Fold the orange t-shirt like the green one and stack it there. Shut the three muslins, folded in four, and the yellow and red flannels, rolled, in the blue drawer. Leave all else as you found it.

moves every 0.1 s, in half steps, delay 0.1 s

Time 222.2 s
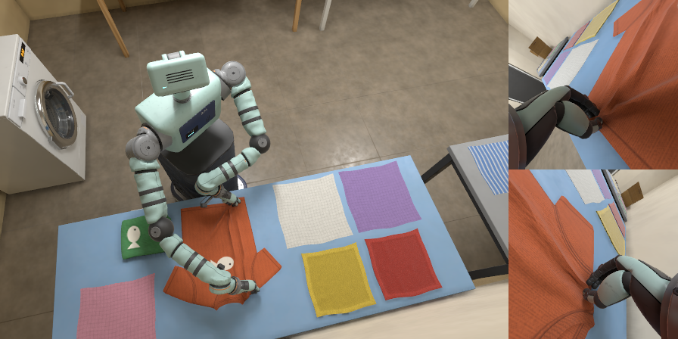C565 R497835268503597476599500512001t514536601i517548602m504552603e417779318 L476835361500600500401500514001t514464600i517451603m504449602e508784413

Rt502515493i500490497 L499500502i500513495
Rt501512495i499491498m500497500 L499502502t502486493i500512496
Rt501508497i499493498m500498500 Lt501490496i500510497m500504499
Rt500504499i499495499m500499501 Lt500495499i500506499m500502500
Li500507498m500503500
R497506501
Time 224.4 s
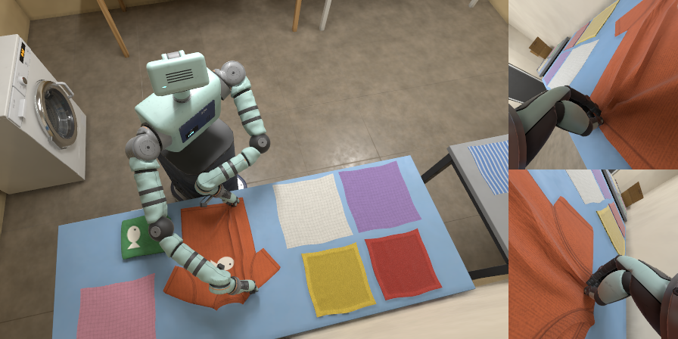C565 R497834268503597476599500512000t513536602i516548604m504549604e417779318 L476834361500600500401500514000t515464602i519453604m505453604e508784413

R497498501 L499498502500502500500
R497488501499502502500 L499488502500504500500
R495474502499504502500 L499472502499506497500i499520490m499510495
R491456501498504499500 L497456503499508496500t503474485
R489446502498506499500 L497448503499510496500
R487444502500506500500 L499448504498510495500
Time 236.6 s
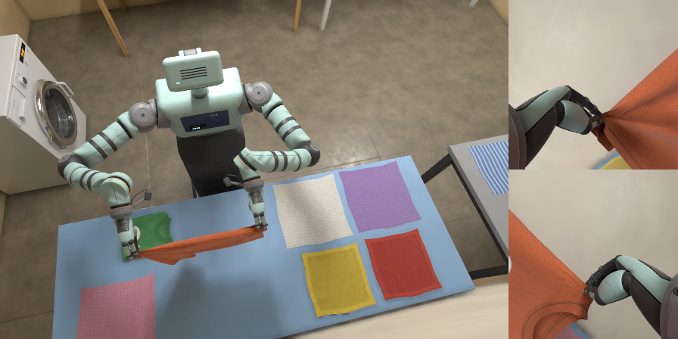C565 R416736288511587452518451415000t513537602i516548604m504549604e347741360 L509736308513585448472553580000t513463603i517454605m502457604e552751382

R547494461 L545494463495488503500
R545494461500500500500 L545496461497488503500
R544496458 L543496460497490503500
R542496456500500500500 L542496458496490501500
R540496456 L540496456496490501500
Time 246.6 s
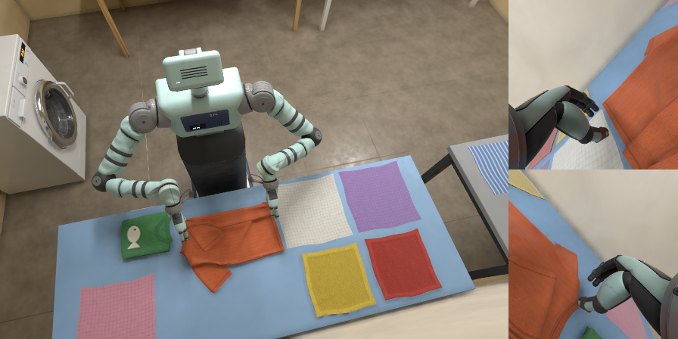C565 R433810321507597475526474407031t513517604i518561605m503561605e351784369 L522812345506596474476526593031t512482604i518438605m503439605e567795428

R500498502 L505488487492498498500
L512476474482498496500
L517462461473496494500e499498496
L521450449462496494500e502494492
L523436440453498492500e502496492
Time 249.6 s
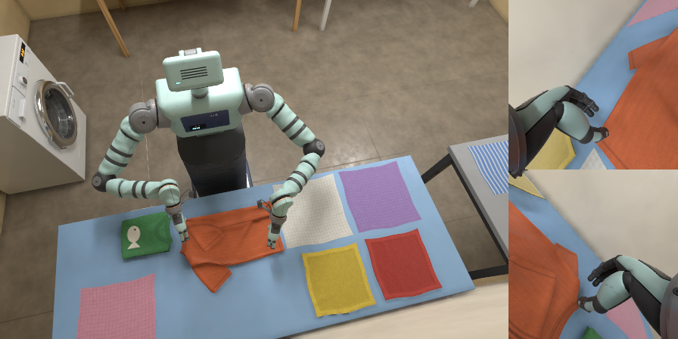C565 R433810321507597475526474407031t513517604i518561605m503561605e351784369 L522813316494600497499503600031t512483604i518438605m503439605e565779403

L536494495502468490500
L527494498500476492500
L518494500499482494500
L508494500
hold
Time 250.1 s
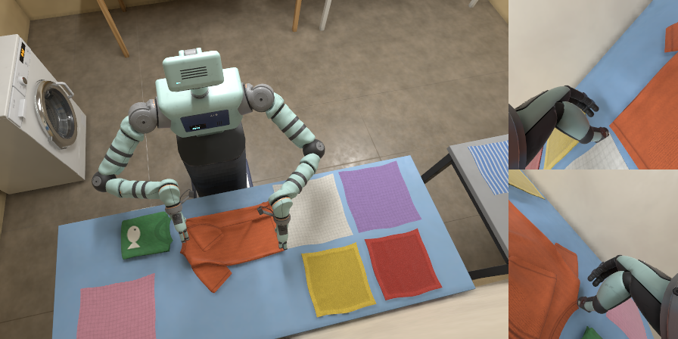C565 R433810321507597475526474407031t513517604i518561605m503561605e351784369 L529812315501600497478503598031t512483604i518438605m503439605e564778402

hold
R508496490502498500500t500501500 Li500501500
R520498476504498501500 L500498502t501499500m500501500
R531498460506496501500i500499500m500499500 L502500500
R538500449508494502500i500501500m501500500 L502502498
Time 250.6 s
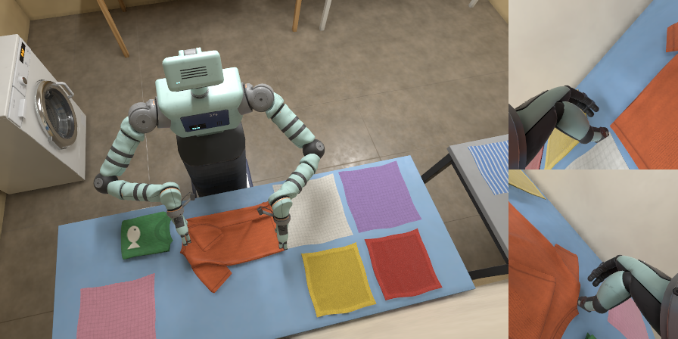C565 R437810315506597478528477407031t513518604i518561605m503561605e356784365 L529812315501600497478503598030t513482604i518439605m503439605e564778402

R541500443510492502500t500505500i500498500m500498500 L500504498
R541502443509492504500t500501500i500499500m500499500 L500506498502500500500t500499500m500501500
R539504443507492504500t500504500i500497500m500498500 L500508498i500501500
R539506443508492502500t500499500i500499500m500499500 L500508498
R539508443508490502500m500501500 L501512496502498500500
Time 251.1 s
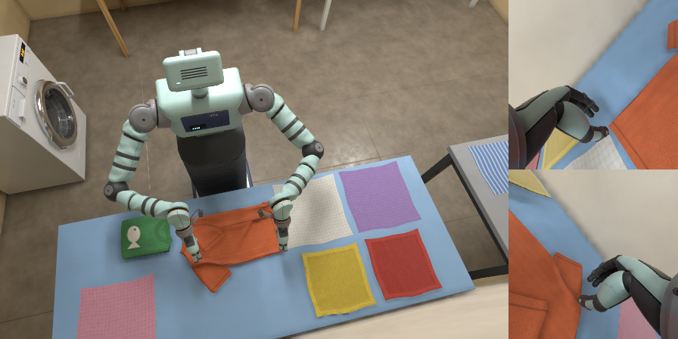C565 R448812299504599488535487407025t513521604i518559605m504559605e370781356 L530815314501600498478502598028t513481605i518440605m503440605e563779401

R539510443507490504500t500498500m500501500 L501514496
R539512445507490504500 L501516496
R539514445508492502500t500499500 L501518496
R534522446507492504500 L503520497502500500500
R531532449505490503500 L503524495
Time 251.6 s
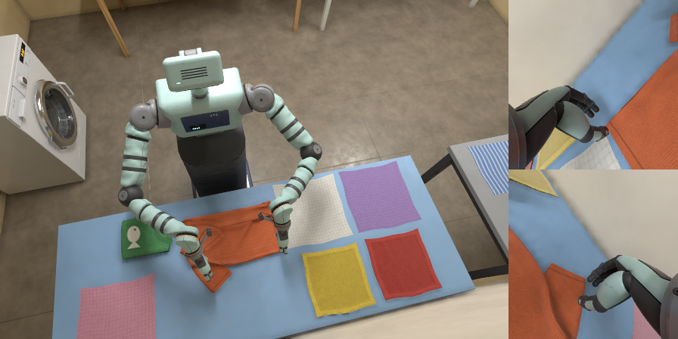C565 R459817283501600497544497410028t513519604i518559605m504560605e388776350 L530821312500600500478500597028t513481605i518440605m503440605e561781401

R528540455505490503500 L501528494502500500500
R525544460503492503500 L499530496
R517538471502494502500 L501524496
R510528482502494500500 L500516498500500502500
R504514493 L498506502
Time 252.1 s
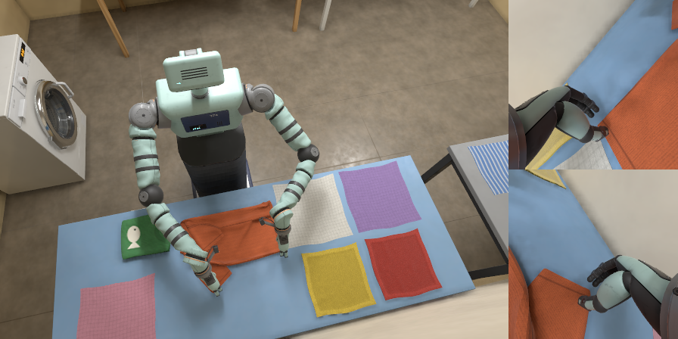C565 R465828273499600502551502414028t513519604i518559605m504560605e407773350 L531828310499600501478499597028t513481605i518440605m503440605e559784400

R500502500 L498500502500500500500
hold
L500496502
hold
hold
R496496507
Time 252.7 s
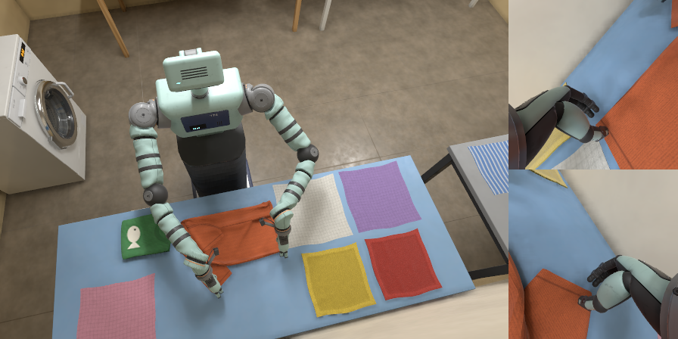C565 R465829273499600502551502414028t513519604i518559605m504560605e409773350 L531829310499600501478499597028t513481605i518440605m503440605e559784400

hold
hold
hold
R497504505 L497506505
R497514505 L496516507
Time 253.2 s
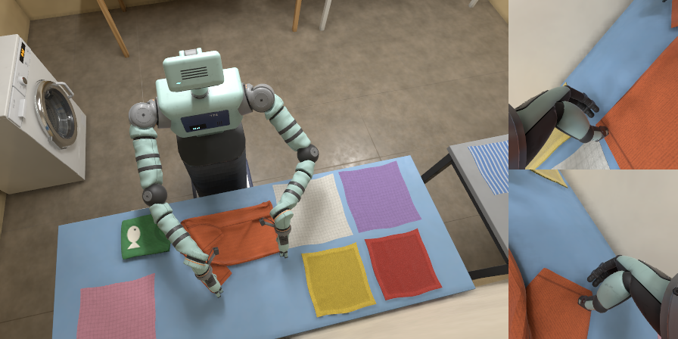C565 R465829273499600502551502414028t513519604i518559605m504560605e408774350 L531829310499600501478499597028t513481605i518440605m503440605e559784400

R495520505500500502500 L496520507500502498500
R497516505 L497518505
R497508505 L497508503
L497500503
hold
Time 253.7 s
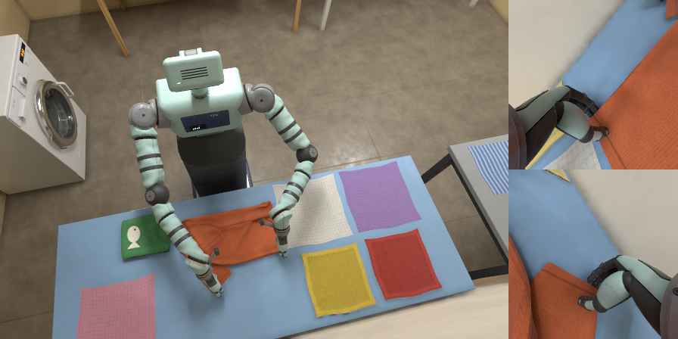C565 R465834273499600502551502414028t513519604i518559605m504560605e409775351 L530834311500600501478499598028t513481605i518440605m503440605e558786401

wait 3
R497498505
R497500505 L500500502
R497502503
R497502503 L498500502
R499502504
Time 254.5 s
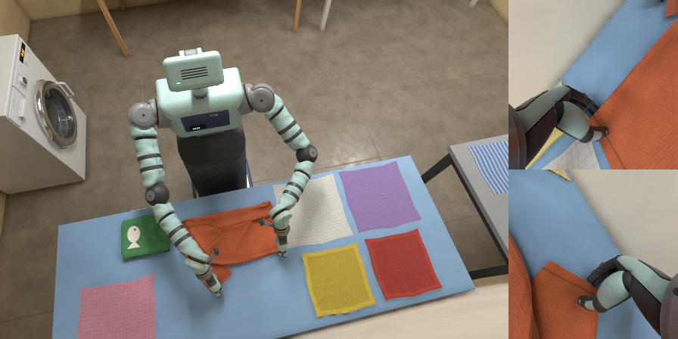C565 R464834273499600502551502414028t513519604i518559605m504560605e410775351 L530834312500600501478499598028t513481604i518440605m503440605e558786401

R499504504 L498502502
Lt500501500
R497502503i500501500 L500504502
L500504500
hold
Lt500496500i500503500m500502500
Rt501513497i500492498m500496499 L500502502t501483496i499511497m500506498
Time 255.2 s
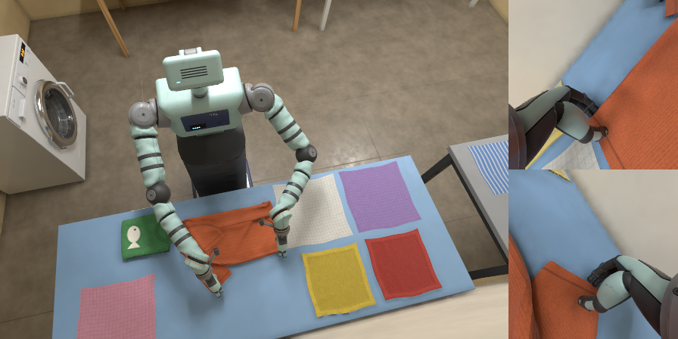C565 R464834274499600502551502414028t513519604i518560605m504560605e411775351 L530834311500600502479498598027t513481604i518440605m503441605e558786401

Rt502524493i499484496m500492498 Lt503472490i499518494m500510496
Rt503532487i499480493m500489496 Lt503472489i499518494m501510497
R499502504t503525489i499484494m500490497 Lt503480491i500513496m501508498
Rt502516492m500493498 L498498502t502487495i500510497
Rt502512495i500490497m500496500 L498500502t501490497i500508498m500504500
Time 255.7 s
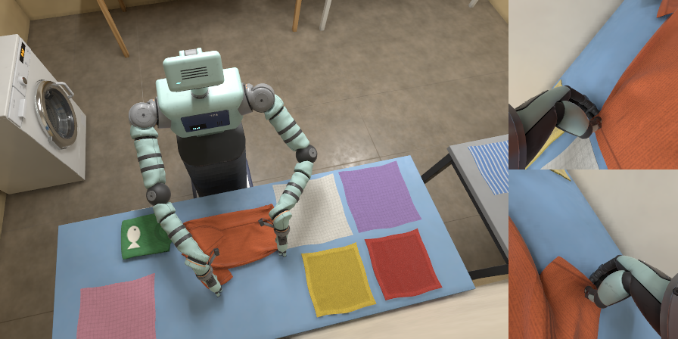C565 R465835273499600502551502414001t513536600i517549603m503551602e410775351 L530835311500600502479498598001t514464600i517452603m504450603e558787401

R497500503t501509497i501492498m500497500 L498502502t500495499i500506499m500502500
R497502503t501504499i501494499m500498500 Lt500498500i500504499m499502500
Rt500501501i500496500m500499501 Lt499500501i500503500m500502500
R499504504t500499501i500498500 L500504502t499502501i500501500m500501500
Rt500497502i500499501m500500501 Lt499504501m500501500
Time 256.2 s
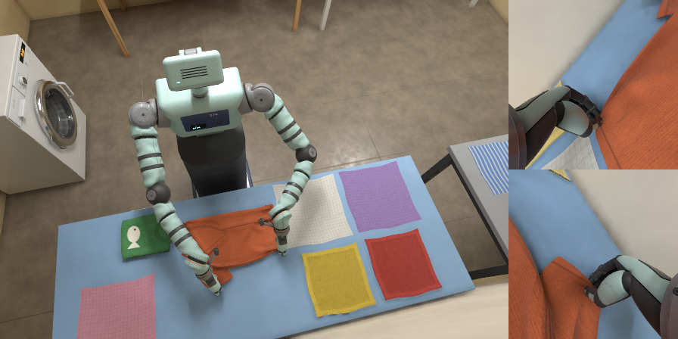C565 R464835273499600501551502414001t514535601i517549604m503550604e411775351 L530835311500600501478499598001t514465602i518451604m504450604e557787401

R499506506500500500500t500497501 Lt499504501i500500501m500500501
R499504506t499495502i500502501m500501501 Lt499506502i500498501m500499501
Rt499496501i500501500 Lt499504502i500499501
Rt500503499i500497499m500498499 L500504502502500500500t500497500i500503499m500502499
R499504504t501510497i500493498m500496499 Lt501492498i500506498m500503499
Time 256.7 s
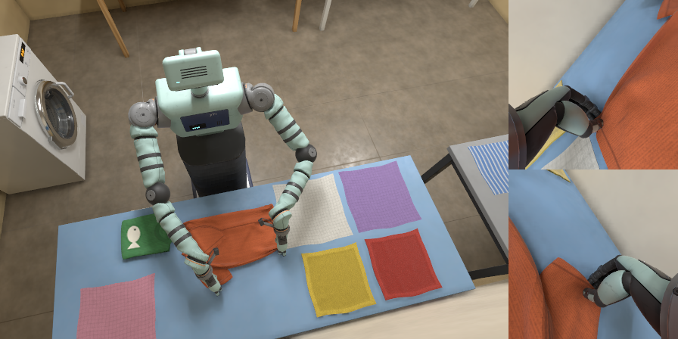C565 R464835274499600501551501414004t513533602i517549604m503550605e410775351 L530835311500600501478499598003t513467603i518452605m504450605e557787401

Ri500492497m500496498 L500502502t500493498i500505498
Rt502517493i500488495m501494498 Lt501486495i499510496m500506498
Rt503524487i499483492m501491496 L500504500t502481491i499514494m500508497
Rt503525487i499482492 Lt503476487i499518491m500510495
Rt503525486i498482491m500490495 Lt503475486i499519491
Lm501510495
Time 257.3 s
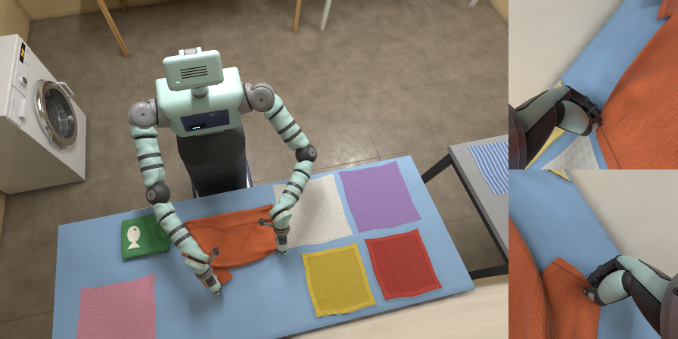C565 R465835274499600501551501414000t513535602i517548604m504548604e410775351 L530835312500600502479498598000t513464602i516452605m503453604e557787401

Rt504525486i500481491 Lt504475486
Li500520490
Rm501490496 Lt504474485
Ri500480491
Rt504526486
Ri500480490m501490495
Rt504527485
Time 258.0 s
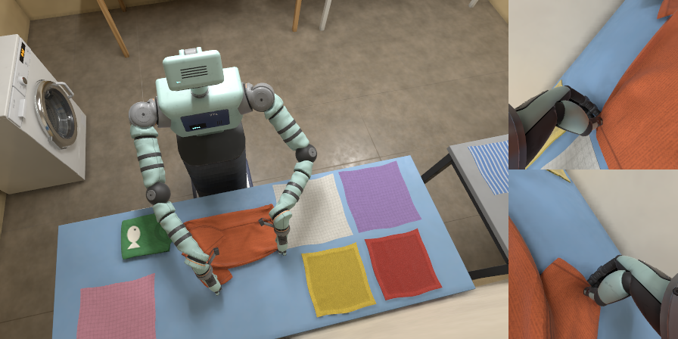C565 R464835274499600501551501414000t513535603i517547605m503547605e410775351 L530835312500600502478498598000t514464602i518452605m503453605e557787401

Ri499480490m501490495
R497496505 L498500502500500500500
R496486507498502500500 L498496502498500500500
R497468512497504497500 L497488503496500499500
R494452517495506497500 L496480507492500498500
R493446523493506496500 L497474512490500498500
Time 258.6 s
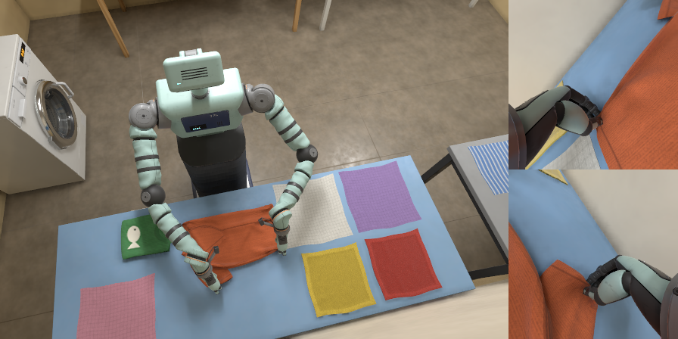C565 R464829275500600498548499412000t514535603i518548605m504547605e402777350 L530833312500600499478501598000t514464602i518452605m503453605e559787402

R492448529493506494500 L497474512492500498500
R491450531493508494500 L496478509492500498500
R491454531493508496500 L496482509490500498500
R493458533491508496500 L497484512488498497500
R492460539491510496500 L497484514488500497500
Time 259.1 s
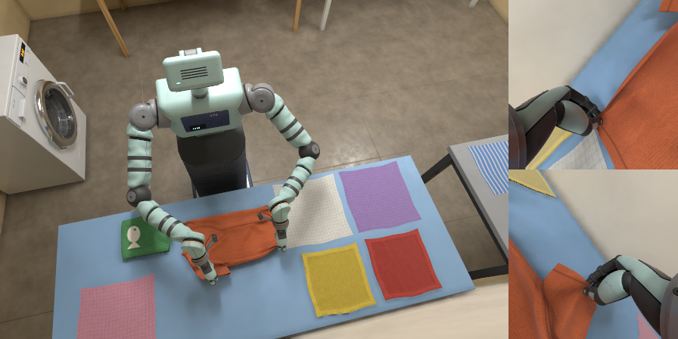C565 R462816283504599490541489410000t514536603i518548605m504547605e389778351 L530828314502599489478511597000t514464602i518452605m503453605e561787406

R491464543491510496500 L497484516490500498500
R491466543491510496500e472506506 L496486518488500497500
R488470545491510496500 L494488517488500497500
R488474546491510496500 L494490517488500497500
R489478551489512496500 L496490518488500497500
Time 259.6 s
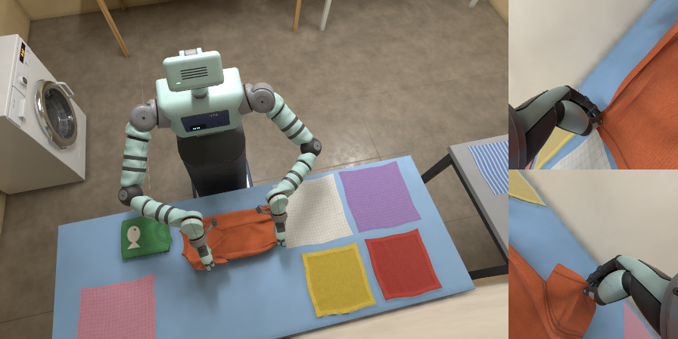C565 R460808294507598480531479408000t514536603i518548605m504547605e381782353 L529825318505598479479522595000t514464602i518452605m503453605e564789412

R489482551488512497500 L496492518488500497500
R489490553488510497500m500490495 L496496520488500497500
R489498553488510497500 L496498520489500496500
R489506553490510498500e491528523 L494500517488500497500
R489514553490510498500i498479489e493530523 L494502517488500497500
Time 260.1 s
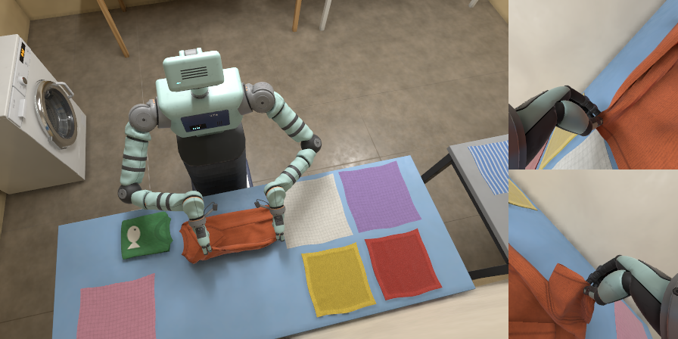C565 R457806308507594468521467408000t514536602i519548605m504546604e377789359 L528824322507594468479533592000t514464602i518452605m503453605e565792418

R489520551488510499500 L496502518488500497500t503475486
R489522549488510499500 L495504515490500498500
R490524547490508498500 L497504514490500498500
R488526545490508498500 L497506516490500498500
R488528545490508500500e496528530 L494506517490500498500e499508516
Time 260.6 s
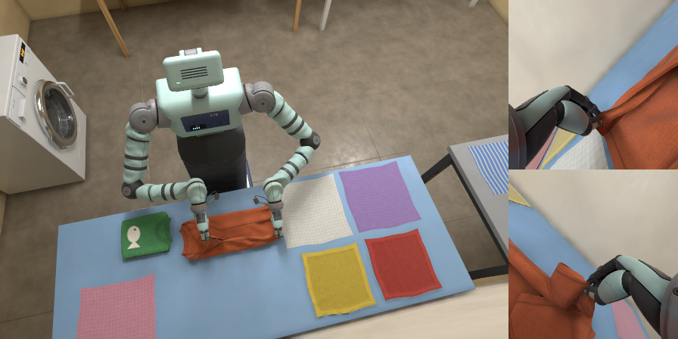C565 R454813321506590458512457410000t513536602i517548605m504546604e375800368 L527826326509591459480542588000t514464602i518452605m503453605e565796424

R491532543490508500500e496524528 L495506515488500497500
R491534541490506500500 L497510516489500496500
R492536539492506500500 L495512515490500498500
R492538535492506498500 L495512513492500498500
R493540531492506498500 L497512514492500498500
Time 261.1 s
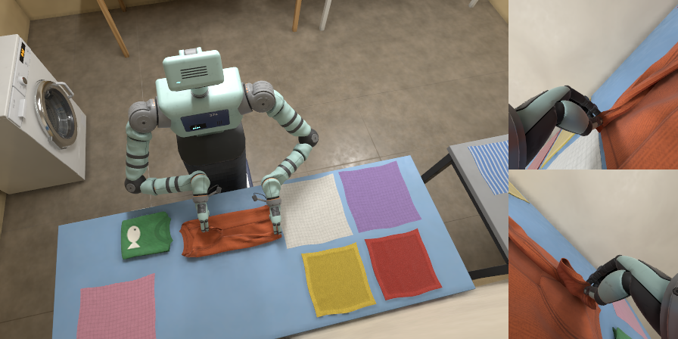C565 R452823331503586449506449414000t513536602i517548605m504546604e374807377 L526829329511586450481551584000t514464602i518452605m503453605e564799430

R495536525494504501500 L497512512492500498500
R496526520496502501500 L496510507
R496514511 L497504503498500500500
R497504503e499498496
Re499496494
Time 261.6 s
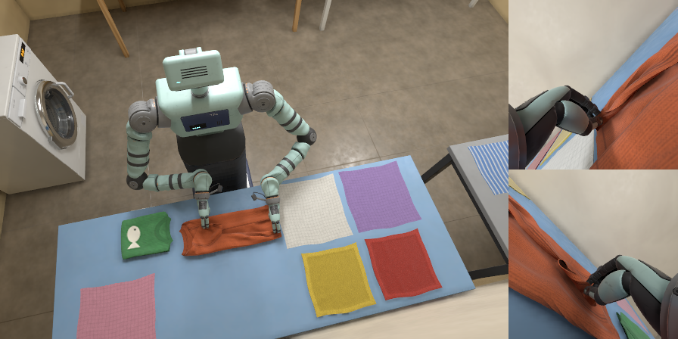C565 R451829335502584446505446416000t513536602i517548605m504546604e374810380 L526831331512584447482554582000t514464602i518452605m503453605e562801432

L500496502
hold
R500496502498500500500
hold
R498498502
L499498504
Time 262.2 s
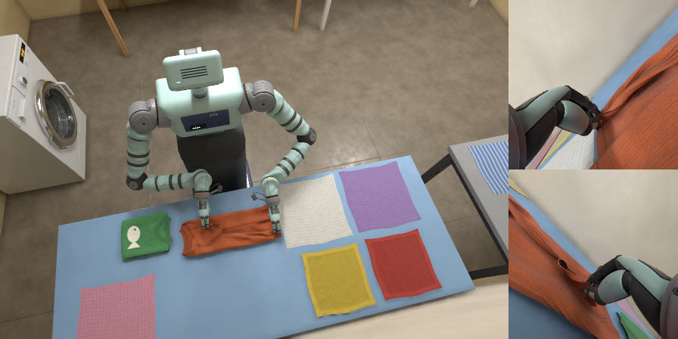C565 R451829335502584446505446416000t513536602i517548605m504546604e373809380 L526831331512584447482554582000t514464602i518452605m503453605e563801432

R497498503 L498498510
R496498507 L499498516
R496500507500502500500 L498498518
R499500506498502498500 L496496518
R499500506 L496498518
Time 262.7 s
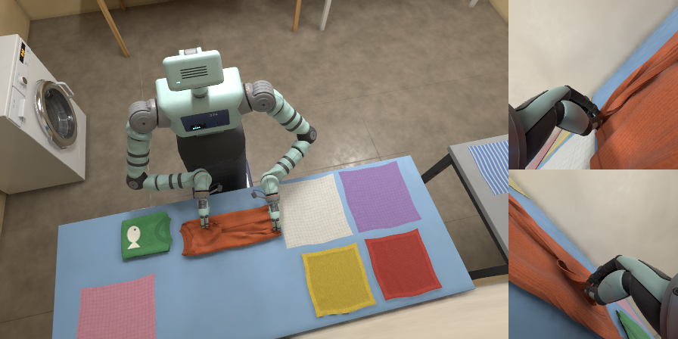C565 R450830336502584445503445416000t513536602i517548605m504546604e373810381 L526831334512584447482554582000t514464602i518452605m503453605e563802435

R497498505t503524487i499480490m500492496 L497498514t503477487i499519491m501509495
Rt502511495i500490495m500499498 L496498507498500498500t501490495i499509496m500502498
Rt500493501i500503499m500507500 Lt500507501i500497500m500494500
Rt499486502i500508500m500510501 L500498500500500500500t499514502i501492500m499491500
Rt499483502i499509500m500510501 L500496500t499516503i501491501m500491501
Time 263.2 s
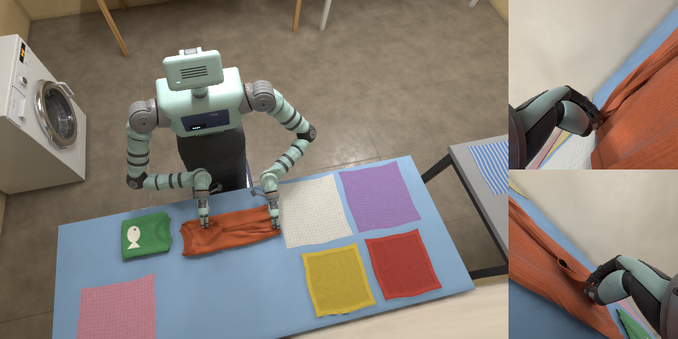C565 R450830337503584445503445416006t513532603i518550604m504552604e373810382 L525832336512584447482555582006t513468603i517450605m504448604e563802437

Rt500488502i500507501m500506501 Lt499512502
Rt500495500m500502500 Lt500505501m500498501
Lt500501500i500499500
Rt500501500i500499500 Li500501500
Ri500499500 Li500501500
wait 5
R500498500
hold
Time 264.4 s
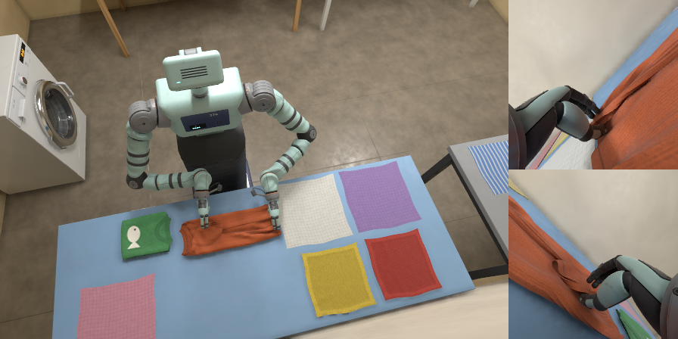C565 R450830337503584445503445417022t513522604i518556605m503557605e373810382 L525832336512584447482555582022t512478605i518444606m503443606e563802436

hold
hold
R496482507502498500500t500499500i500501500m500501500 L496482509502502500500i500499500m500499500e511488498
R495464513506494501500t500498500i500503500m500502500 L496468518504504501500t500502500i500497500m500498500e521478498
R495454515510486502500 L496456518508508502500
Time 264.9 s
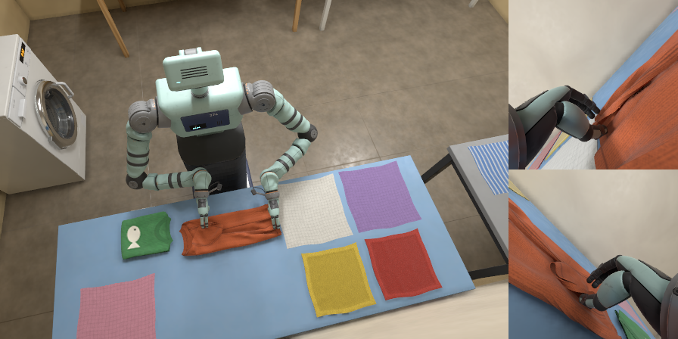C565 R450826338503585447505447415023t513521604i518557605m503558605e372810381 L525828338511585448483553583023t512479605i518443606m503442606e565800437

R497450514514480503500t500497500m500502500e478476477 L497452516512514503500
R506458510514476503500e482468468 L498460508515518499500t500502500m500498500
R517472508514472503500t500498500i500501500m500502500 L501472496515520497500i500499500
R525480507514472503500i500501500 L504480491513522497500i500499500
R529482506514472503500t500499500i500502500 L504482491511524496500t500502500i500498500m500499500
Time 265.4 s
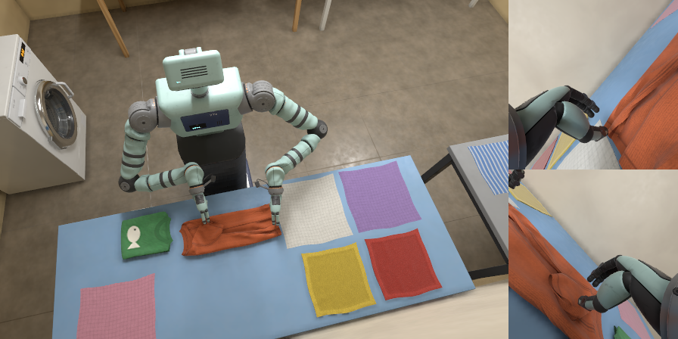C565 R453817341512591460527459413029t513519604i518560605m503560605e368803374 L525820338504590458498543590028t512481605i518440606m503440606e574786433

R535484508512470503500i500501500 L502484490511526496500
R539486508512470503500t500499500i500501500m500501500e509464459 L503486488511526496500m500499500
R541486509512470503500e515464460 L503488488511526496500
R545488510511470504500t500499500i500501500e518466463 L503488488510526494500i500499500m500499500
R549490511509470504500e524468466 L503488488510526494500
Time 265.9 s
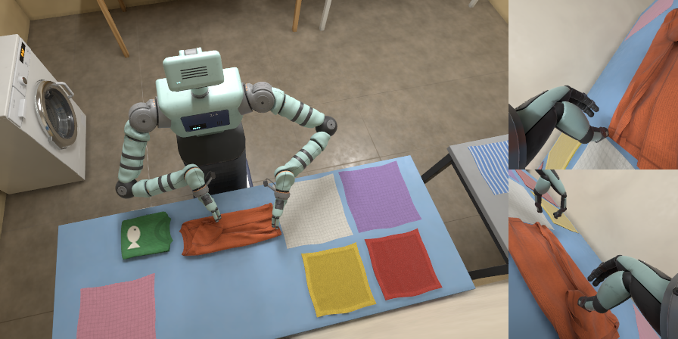C565 R465815343517595475552469420031t512518604i518561605m503562605e372794364 L526817335499594467523533592031t512483605i518439606m503439606e579771427

R548490513509470504500t500499500m500501500e527470469 L501490488510528494500t501501500m500499500
R548492513507470504500e529470469 L503492488510528494500
R551494511505470505500t500499500i500501500 L502492490508526493500
R553494511505470505500 L500492492508526493500t500501500
R552494513503468507500t500499500m500501500 L499494494508528493500t500501500i500499500m500499500
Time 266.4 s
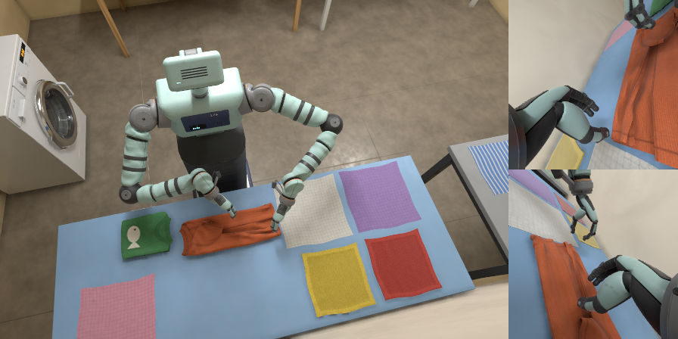C565 R480814346517597486574478437033t512517604i518562605m503562605e381786356 L527816332497597475547523585033t513483605i518438606m503438606e580758420

R550496515500468508500 L499496496506528491500
R548498513500470508500t500499500i500501500 L499498496506526491500t500501500
R548502513500470508500 L498500498506526491500
R548506513498470508500t500499500 L497502497506526493500t500501500i500499500m500499500
R546510512498470508500 L495506497506526493500
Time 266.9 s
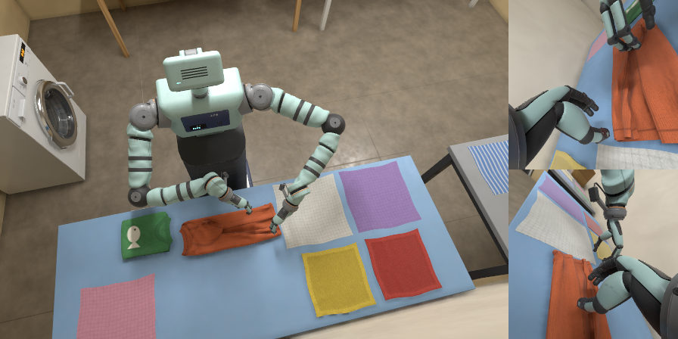C565 R494815350512599490591485462035t512516604i518563605m503563605e394780351 L527817331499598481569515571035t513484605i518437606m503437606e578750413

R546510512498470508500t501499500m500501500 L493508496506526493500t500501500
R548512513496470507500 L492508498504524491500
R546514512496470507500t500499500i500501500 L492508500504524493500t500501500
R546516514496470509500t500499500 L492512500504524493500e488514481
R546516514496470509500 L492514498504524493500i500499500m500499500e485516476
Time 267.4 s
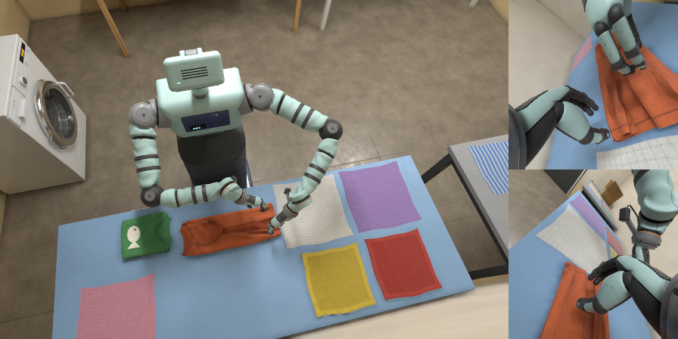C565 R507820352506599490599493490037t513515604i518564605m503564605e408775350 L526821330502599485584506553036t513485605i518436606m503436606e576754409

R546518514494470509500 L492514498504524493500e484520478
R544520514494470507500 L494514499504524493500e486520481
R537516510495476505500 L494512501501520494500e487516483
R525510507495484503500 L494508501501512496500
R511502506498492502500 L496502501500506498500
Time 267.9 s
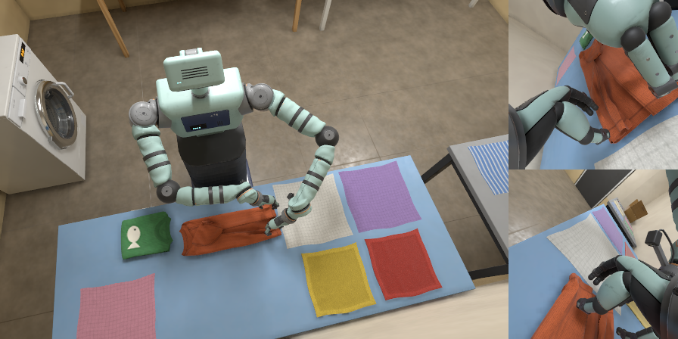C565 R519825355502599487599500514037t513515604i518564605m503564605e422772354 L525825329505599487593501536037t513485605i518435606m503435606e573757404

hold
hold
R498496502498500500500
hold
hold
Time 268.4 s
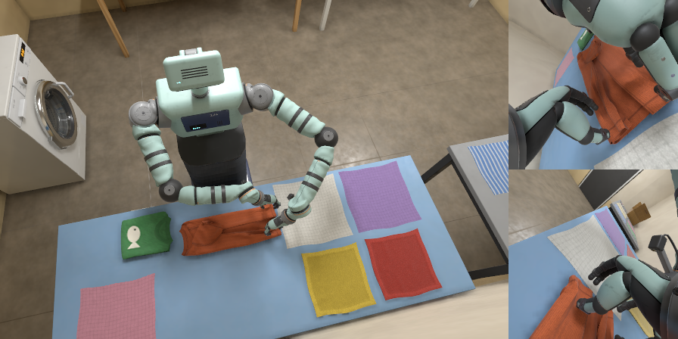C565 R519825355502599486599500515037t513515604i518564605m503564605e423772354 L525825329505599487593500535037t513485605i518435606m503435606e573758404

R496508501 L497508503
R496518501 L497518503
R496522499 L497520503
R496522499 L497520503500500498500
R496522501 L497522503
